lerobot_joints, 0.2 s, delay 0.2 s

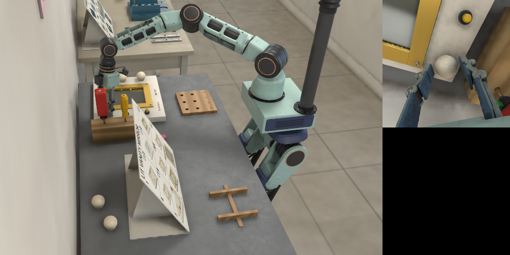R joints 41 70 54 62 -49 63 -28, 681 -166 64, 13 8 -99, -56 83 0, 54. Torso joints 375. Base. Camera 681 1396 1109, -19 -78 -59, -98 21 3
{"j1.pos": 41.3, "j2.pos": 69.9, "j3.pos": 54.0, "j4.pos": 61.8, "j5.pos": -49.4, "j6.pos": 63.3, "j7.pos": -27.9, "grip.pos": 39, "t1.pos": 375.3, "forward.pos": 0.0, "left.pos": 0.0, "turn_left.pos": 0.0}

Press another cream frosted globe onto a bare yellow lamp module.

{"j1.pos": 41.3, "j2.pos": 69.2, "j3.pos": 54.3, "j4.pos": 61.7, "j5.pos": -48.9, "j6.pos": 64.0, "j7.pos": -28.0, "grip.pos": 43, "t1.pos": 375.3, "forward.pos": 0.0, "left.pos": 0.0, "turn_left.pos": 0.0}
